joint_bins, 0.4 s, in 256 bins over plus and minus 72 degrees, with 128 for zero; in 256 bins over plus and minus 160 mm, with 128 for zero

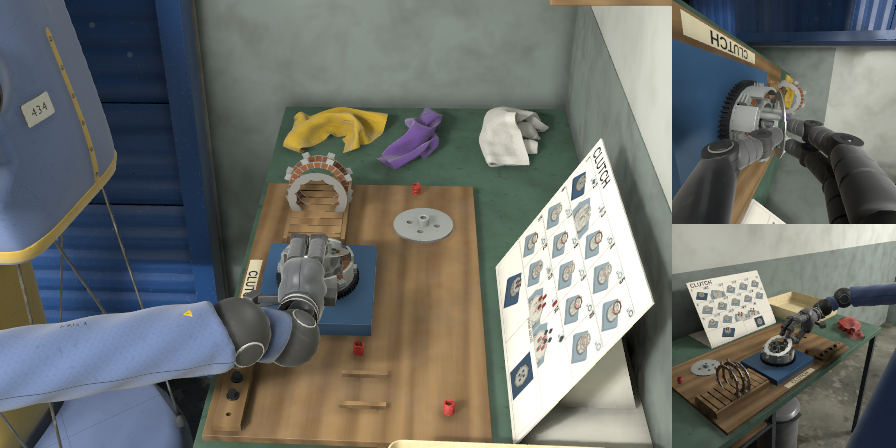R joints 78 65 -92 109 -22 51 59, 664 -148 919, -18 96 -21, -4 20 98, 1, tips 0 -13 176, 15 11 177, -15 11 178. Torso joints 559. Base. Camera 1049 -1318 1805, -23 80 -56, 96 26 -3

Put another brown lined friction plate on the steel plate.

143 127 123 130 104 118 121 12 128 127 128 128 130 128 128 130 128 128 128 128 128
